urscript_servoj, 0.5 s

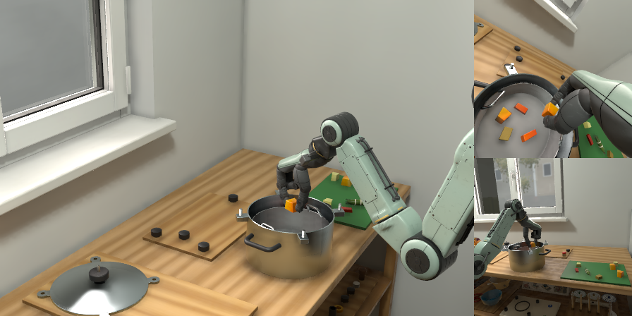R joints -4 11 126 -5 -100 5, 579 35 920, 0 0 -100, 100 -7 0, 14, tips 19 31 148, 21 75 150, 8 54 76, -13 51 67. Torso joints 604. Base. Camera -448 1210 1662, 67 -64 -37, -68 -73 2
servoj([-0.0652, 0.1938, 2.1982, -0.0842, -1.7531, 0.0943])
rq_move(224)
set_thumb([0.019, 0.031, 0.148])
set_index([0.021, 0.075, 0.150])
set_middle([0.008, 0.054, 0.076])
set_ring([-0.013, 0.051, 0.067])
set_torso([0.604])
set_base([0.000, 0.000, 0.0000])

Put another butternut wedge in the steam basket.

servoj([-0.1318, 0.0700, 2.0696, -0.1501, -1.5102, 0.2098])
rq_move(254)
set_thumb([0.020, 0.040, 0.147])
set_index([0.022, 0.067, 0.148])
set_ring([-0.013, 0.051, 0.068])
set_base([0.000, 0.000, -0.0001])
